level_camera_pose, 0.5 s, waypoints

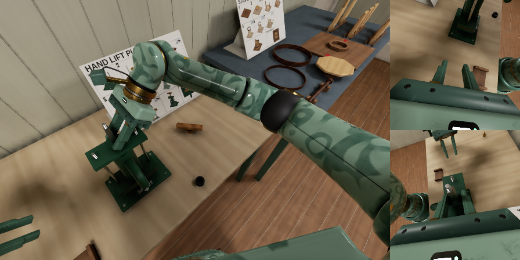R -194 345 239, -53 71 -47, -66 0 75, 30. L -392 465 67, 48 71 52, 74 0 -67, 36. Base. Head -12 52. Camera 584, 0 79 62, 100 0 0
R452586310447571453434500575030 L402616267548571552574500433036 B500500500 E500500

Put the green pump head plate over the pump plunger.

R452587310448571453433500574046
